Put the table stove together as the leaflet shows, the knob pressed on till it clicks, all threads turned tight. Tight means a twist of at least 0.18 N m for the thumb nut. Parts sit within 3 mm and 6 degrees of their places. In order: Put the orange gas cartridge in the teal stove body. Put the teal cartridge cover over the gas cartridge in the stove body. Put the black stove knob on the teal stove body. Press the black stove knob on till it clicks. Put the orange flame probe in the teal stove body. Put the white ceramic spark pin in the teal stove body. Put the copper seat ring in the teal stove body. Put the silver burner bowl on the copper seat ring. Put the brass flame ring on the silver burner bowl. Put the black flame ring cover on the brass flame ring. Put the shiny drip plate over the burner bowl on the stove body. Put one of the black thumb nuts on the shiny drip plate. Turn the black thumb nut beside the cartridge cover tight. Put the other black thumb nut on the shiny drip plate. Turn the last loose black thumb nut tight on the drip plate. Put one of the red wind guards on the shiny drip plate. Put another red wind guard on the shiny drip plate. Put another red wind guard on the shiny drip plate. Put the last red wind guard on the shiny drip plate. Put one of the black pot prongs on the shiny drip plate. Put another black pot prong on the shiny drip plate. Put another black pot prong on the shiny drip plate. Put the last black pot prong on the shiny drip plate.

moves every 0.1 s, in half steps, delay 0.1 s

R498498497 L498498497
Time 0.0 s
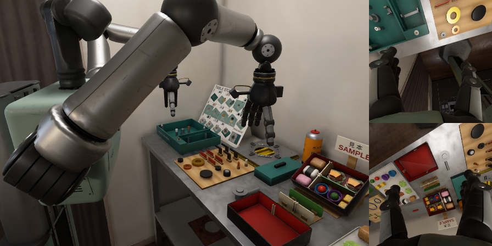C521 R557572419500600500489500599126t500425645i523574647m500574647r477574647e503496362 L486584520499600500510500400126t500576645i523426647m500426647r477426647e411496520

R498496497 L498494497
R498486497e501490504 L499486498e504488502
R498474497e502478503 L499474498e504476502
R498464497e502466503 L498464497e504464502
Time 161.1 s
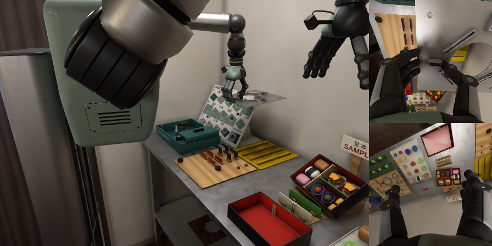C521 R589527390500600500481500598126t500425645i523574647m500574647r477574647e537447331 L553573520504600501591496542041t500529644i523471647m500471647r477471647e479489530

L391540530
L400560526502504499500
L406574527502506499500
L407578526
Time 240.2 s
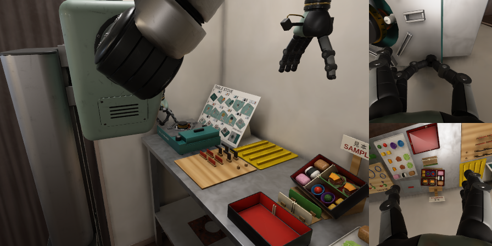C521 R586527418500600500467500594126t500425645i523574647m500574647r477574647e543447353 L467625591504598517403508477009t500513642i523420644m500486645r477420644e417511540

L497506497500532500500i500502501r500502501
L497506497500532500500
L497506497500534500500
L497506497500532500500
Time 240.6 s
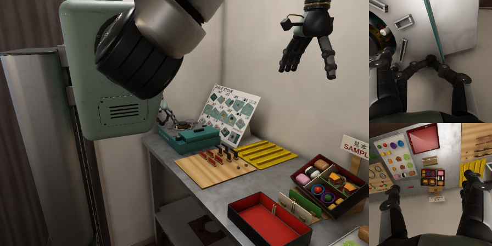C521 R585527418500600500467500594126t500425645i523574647m500574647r477574647e543447353 L467625591508598516400508501009t500513642i523422645m500486645r477422645e416510539

L497506497500520500500
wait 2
L496504495t500473484m500544467
Lt500481490i500494497m500534478r500494497
Lt500498499i500486492m500511495r500485491
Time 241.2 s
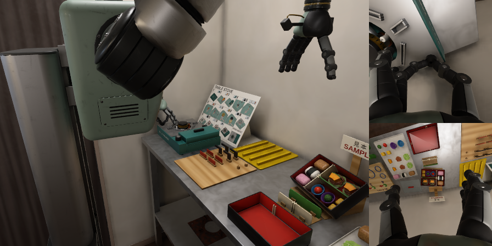C521 R586527418500600500467500594126t500425645i523574647m500574647r477574647e543447353 L467625591510598515401508512009t500513642i523421645m500486645r477421645e415509539

Lt500511503i500477485m500492501r500481489
Lt500514504m500489502r500484489
Lt500516504i500488491m500487502r500488491
Lt500517504m500493501
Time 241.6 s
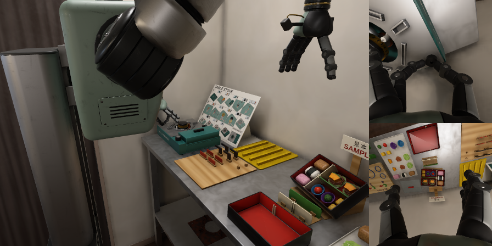C521 R586527418500600500467500594126t500425645i523574647m500574647r477574647e543447353 L468625590510598515401508512018t500516642i523401632m500480646r477403634e415509539

L492504497499496503500t500518504i500498498r500495495
L492506497498474501500t500518504r500497498
L499504498499450498500t500507502m500501500
L500498496502438499500t500497500r500496496
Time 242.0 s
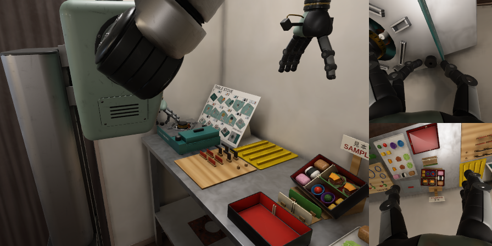C521 R585527418501600500467501594126t500425645i523574647m500574647r477574647e543447353 L467626591507599515401508493039t500533646i523398629m500476646r477400632e416510539

L502496495503436501500t500493499
L500496496500436500500
L501496497500442500500
L501498497500464500500
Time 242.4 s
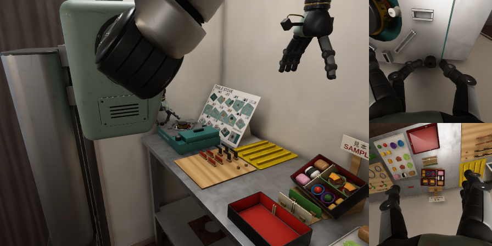C521 R586527418500600500467500594126t500425645i523574647m500574647r477574647e543447352 L467625590499599517414507449033t500527645i523398629m500476646r477398629e419512540

hold
hold
hold
hold
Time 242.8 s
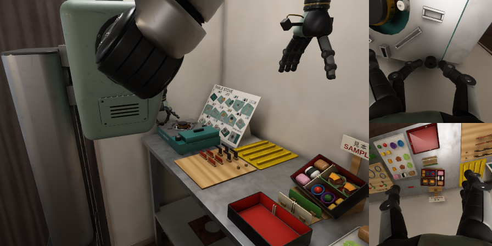C521 R585527418501600500467501594126t500425645i523574647m500574647r477574647e543447352 L467626590498599517417507445032t500526645i523398629m500476646r477397629e420512541

hold
L497498499t500496500m500503500
L498500501t500495500m500505500
Lt500495500
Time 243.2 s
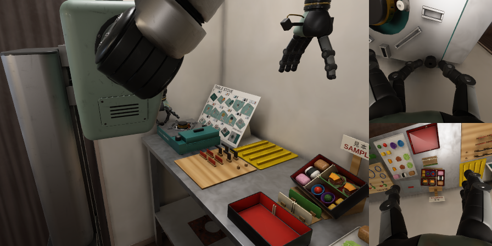C521 R586527418500600500467500594126t500425645i523574647m500574647r477574647e543447352 L467626591498599517417507445028t500524645i523398629m500478646r477397629e420512541

Lt500495500m500505500
Lt500499500m500505500
Lt500493498i500500501m500509497r500501501
Lt500479491i500504504m500530485r500504503
Lt500467482i500506505m500545470r500506505
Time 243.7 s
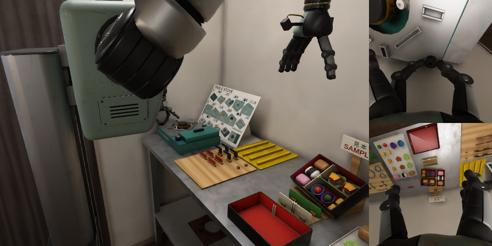C521 R585527418500600500467500594126t500425645i523574647m500574647r477574647e543447352 L467626591498599517417507445023t500522645i523397629m500481647r477398629e420512541

Lt500464479i500508506m500548464r500506505
Lt500464479i500507505m500548464r500506505
L499496498500508500500i500507505r500506505
L499496498500520500500t500465480i500507504r500507505
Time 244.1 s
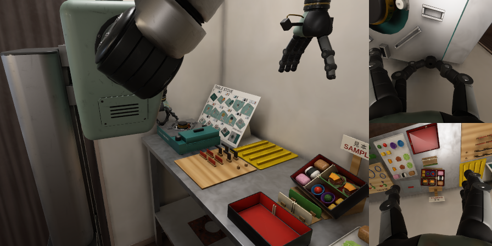C521 R585527418500600500467500594126t500425645i523574647m500574647r477574647e543447352 L467626591498599517417507445018t500519644i523405635m500483646r477404634e420513541

L499496498500530500500i500507504r500507504
L499496498502534499500i500507504r500507504
L499496498502532499500i500507504r500507504
L499496498500532500500i500506503r500507504
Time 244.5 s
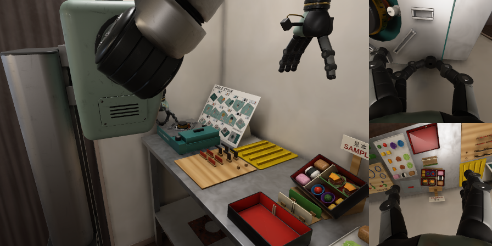C521 R585527418501600500467500594126t500425645i523574647m500574647r477574647e543447352 L467626591501599517407508464018t500519644i523414641m500483646r477413640e418511540

L499496498500534500500i500507503r500507504
L499496498500532500500r500507503
L499496498500532500500
L499496498500532500500
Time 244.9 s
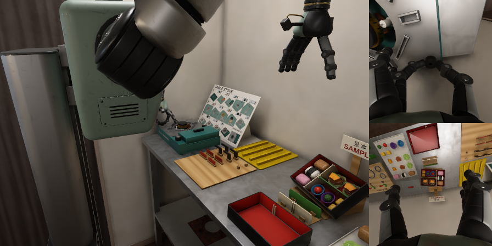C521 R585527418500600500467500594126t500425645i523574647m500574647r477574647e543447352 L467626591505599516401507486019t500519644i523421644m500483646r477421644e417510540

L499496498500528500500
L499496498500520500500
L499496498502516499500
L499496498502514499500
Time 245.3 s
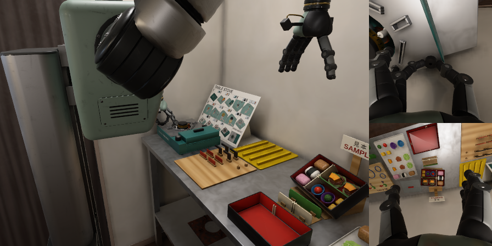C521 R585527418500600500467500594126t500425645i523574647m500574647r477574647e543447352 L467626591508599515400507504019t500519644i523422644m500483646r477423645e416509539

L499496498500512500500
L499496498500512500500
L499496498500510500500
L499498498500500500500
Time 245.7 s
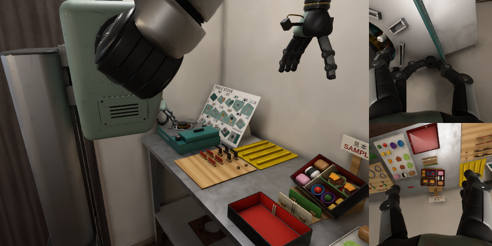C521 R585527418500600500467500594126t500425645i523574647m500574647r477574647e543447352 L467626591509599515401508512019t500519644i523422644m500483646r477423645e416509539

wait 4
L499496498t500468483m500546469
Lt500485494m500524490
L499494498t500501500m500501500
Lm500499500
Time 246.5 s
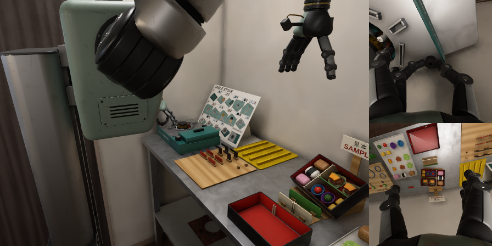C521 R585527418500600500467500594126t500425645i523574647m500574647r477574647e543447352 L467626591509599514401508510020t500520644i523422644m500482646r477423645e416509539

hold
Lt500500499
Lt500501500i500497499m500498500r500497499
Lt500505500i500493497m500494500r500493497
Lt500507500i500485492m500493500r500487493
L498496496i500484490m500495500r500486492
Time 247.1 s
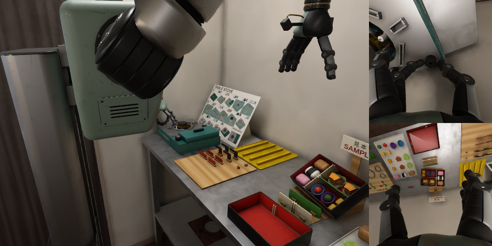C521 R586527418500600500467500594126t500425645i523574647m500574647r477574647e543447352 L467626591509599515401508511029t500524644i523417643m500477647r477419643e416509539

L498484495t500503500i500485490m500498500r500487491
L498470496i500490493r500489492
L498466496i500493494r500491493
L498470496r500493495
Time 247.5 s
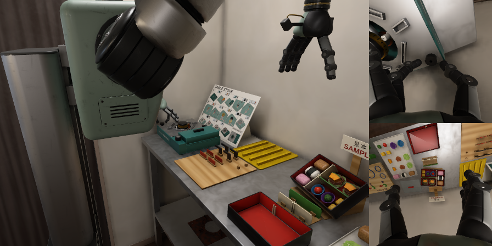C521 R586527418500600500467500594126t500425645i523574647m500574647r477574647e543447352 L467623591509599515401508511037t500528644i523401632m500474647r477405635e414508539

L500482496
Li500496496r500498498
Li500496496
Li500496496
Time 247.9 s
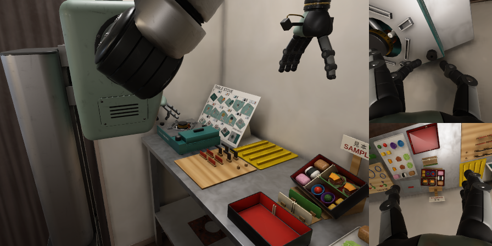C521 R586527418501600500467500594126t500425645i523574647m500574647r477574647e543447352 L467619590509599515401508511037t500528644i523401633m500474647r477398630e413506538

hold
Lr500499500
L497498497
L497498497i500496496
hold
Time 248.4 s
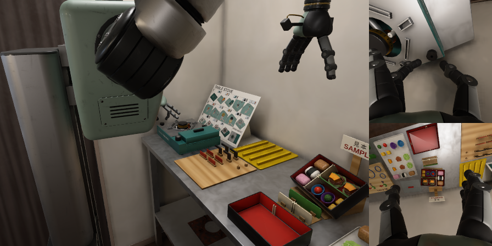C521 R585527418500600500467500594126t500425645i523574647m500574647r477574647e543447352 L467619591509599515401508511037t500528644i523402633m500474647r477397629e413506538

hold
Lt500502502i500497498m500498501r500502502
Lt500513504i500503502m500486503r500508506
Lt500527505i500511508m500474504r500517512
Lt500538501i500520512m500460500r500521514
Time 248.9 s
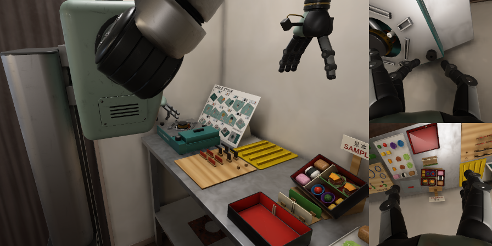C521 R586527418500600500467500594126t500425645i523574647m500574647r477574647e543447352 L467619591509599515401507511058t500538648i523405636m500462650r477405635e413506538

Lt500535497i500521511m500464497r500521511
Lt500524496
Lt500515496
Lr500503501
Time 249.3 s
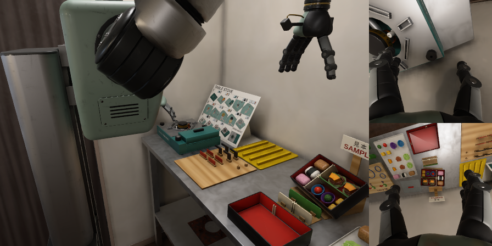C521 R586527418500600500467500594126t500425645i523574647m500574647r477574647e543447352 L467619591509599515401507511126t500571646i523425646m500427647r477425646e413506538

hold
L501490493500498500500t500499499i500504500m500503499r500505500
L507474486t500494499i500507500m500507499r500508500
L519470469499494498500t500490500i500510500m500509500r500510500
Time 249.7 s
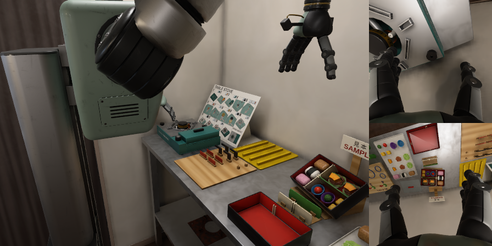C521 R586527418500600500467500594126t500425645i523574647m500574647r477574647e543447352 L467618590509599514401507510126t500573645i523428647m500429647r477429647e413506538

L535480447497488497500t500489500i500510500m500510500r500510500
L552490426497484497500t500491500i500511500m500510500r500510500
L564496409495482498500t500492500i500511500m500511500r500511500
L571496400495480498500t500494499i500511500m500511500r500511500
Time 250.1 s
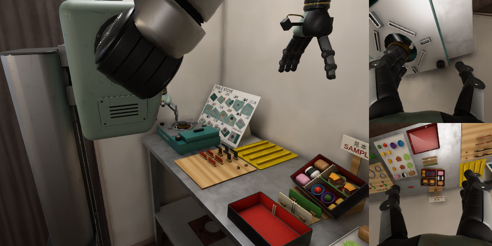C521 R585527418501600500467500594126t500425645i523574647m500574647r477574647e543447352 L478614575509599513400509499101t500561645i523443647m500442647r477443646e413505538

L575494394495480498500t500494499i500511500m500512500r500512500
L574494396494480496500t500494499i500512500m500512500r500512500
L574494396494478496500t500493500i500512500m500512500r500512500
L572494397493478499500t500491500i500512500m500512500r500512500
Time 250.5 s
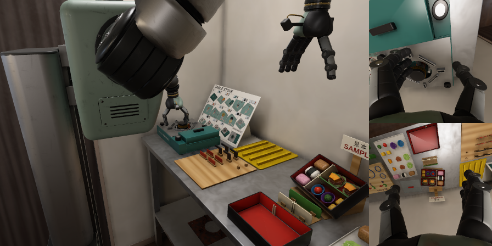C521 R586527418500600500467500594126t500425645i523574647m500574647r477574647e543447352 L494613553509599510402511483080t500554645i523456647m500456647r477457646e420511541

L573494394493478499500t500490500i500512500m500512500r500512500
L572500397495478498500t500490500i500512500m500512500r500512500
L571510400495480498500t500490500i500512500m500512500r500512500e585546508
L566528404495480498500t500490500i500512500m500512500r500512500
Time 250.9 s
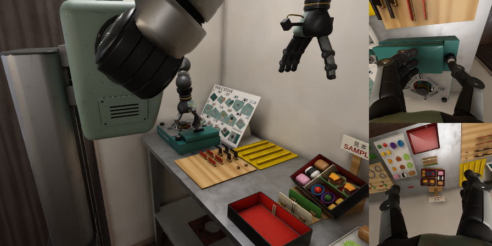C521 R586527418501600500467501594126t500425645i523574647m500574647r477574647e543448353 L510614530509599507406511467056t500544645i523470647m500470647r477471647e436521543

L561548413496482500500t500489500i500512500m500512500r500512500
L549566425496486500500t500489500i500511500m500512500r500511500
L533570448497490499500t500488500i500505500m500505500r500505500
L518566468499492498500t500488500i500505500m500505500r500504500
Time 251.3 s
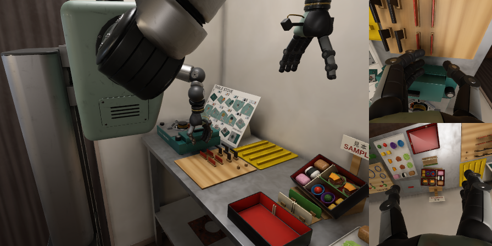C521 R586528418500600500467500594126t500425645i523574647m500574647r477574647e543447353 L521627515508600505411509456032t500533645i523482647m500483647r477483647e452533541

L507548486t500488500
L498530496t500488500
L497510499t500492497i500506498m500505498r500506498
Lt500499500i500501500m500500499r500501500
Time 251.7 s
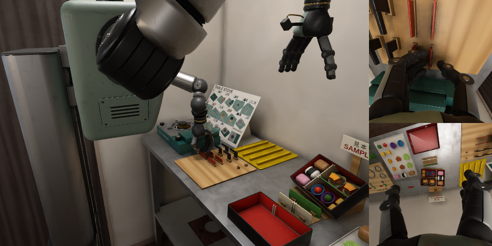C521 R585527418501600500467501594126t500425645i523574647m500574647r477574647e543447352 L522635513509599505411510455016t500520645i523486647m500486647r477485646e454536540

Lt500498500i500499500m500499500
Lt500496500i500501500m500501500r500501500
L500504500t500500501i500499500m500499500r500499500
L503512501499500498500t500498500i500499500m500499500r500499500
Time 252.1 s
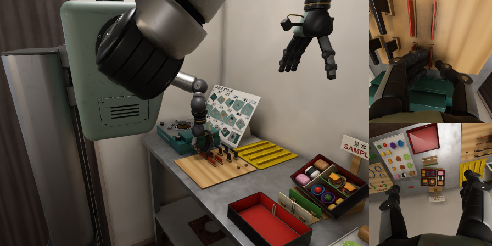C521 R586527418500600500467500594126t500425645i523574647m500574647r477574647e543447352 L522635513509599505411510455014t500518644i523486646m500486646r477487646e454536540

L503518501
L500516500499500498500
L499512498t500499500
hold
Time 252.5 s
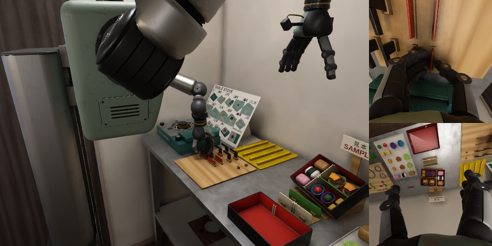C521 R586527418500600500467500594126t500425645i523574647m500574647r477574647e543447353 L523639514510599504412511454014t500517645i523485646m500485646r477485646e454538539

hold
hold
Lt500497500i500503500m500502500r500503500
Lt500496500i500505500m500504500r500504500
Lt500496500r500504500
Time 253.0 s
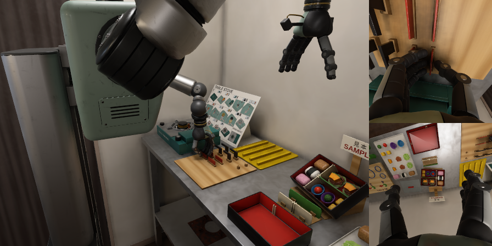C521 R586527418500600500467500594126t500425645i523574647m500574647r477574647e543447352 L523639514510599504412511454011t500515645i523487647m500486646r477487646e454538539

Lt500496500i500505500m500504500r500505500
Lt500496500i500505500m500504500r500505500
Lt500496500i500505500m500504500r500505500
Lt500496500i500505500m500504500r500505500
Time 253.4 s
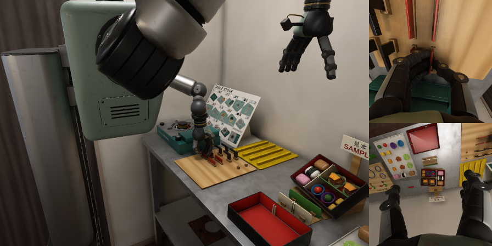C521 R586527418500600500467500594126t500425645i523574647m500574647r477574647e543447352 L523639514510599504412511454002t500511645i523492647m500491646r477492647e454538539

Lt500501500i500501500m500504500r500501500
Lt500499500i500501500m500502501
Lt500493497i500504498m500501499r500503498
Lt500487494i500507497m500503498r500506497
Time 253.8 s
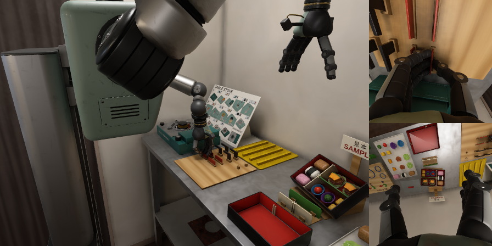C521 R586527418500600500467500594126t500425645i523574647m500574647r477574647e543447352 L523639514510599504412511454001t500512645i523493647m500493647r477493647e454538539

Lt500483492i500509496m500506496r500509496
hold
Lt500485493i500509496
Lt500486493
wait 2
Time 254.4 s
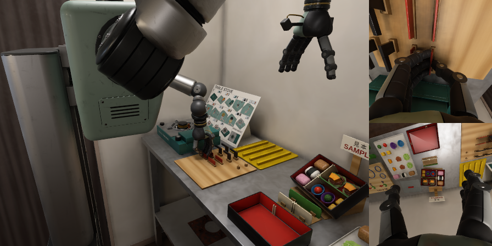C521 R586527418500600500467500594126t500425645i523574647m500574647r477574647e543447353 L523639514510599504412511454000t500509644i523494647m500493646r477494646e454538539

L499474498
L497446503500498500500
L494420520500494500500
L490406535498490501500
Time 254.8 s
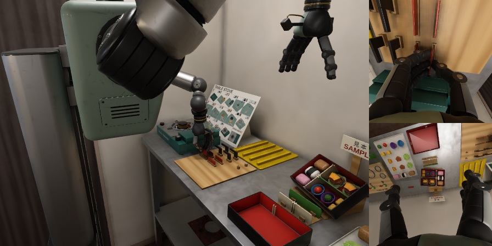C521 R586527418500600500467500594126t500425645i523574647m500574647r477574647e543447352 L522629516510599504413511453000t500509644i523494647m500493646r477494646e451534541

L485402553498484501500
L483410565501482502500
L482434572501480502500
L483460574500480500500
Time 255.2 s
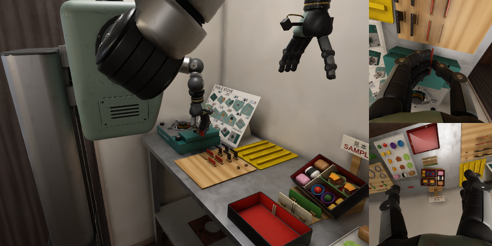C521 R585527418501600500467500594126t500425645i523574647m500574647r477574647e543447352 L520612528509599505418511444000t500509644i523494647m500493646r477494646e446526543

L480480582500478500500
L478492587501476502500
L475498599501472502500e487484501
L472500612502470499500
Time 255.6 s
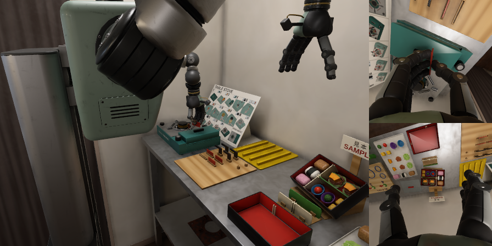C521 R586527418500600500467500594126t500425645i523574647m500574647r477574647e543448352 L515609547507600506429509430000t500509644i523494647m500493646r477494646e440522543

L470500617502470499500
L468502618502468499500
L472502616502468499500
L473504614502468499500
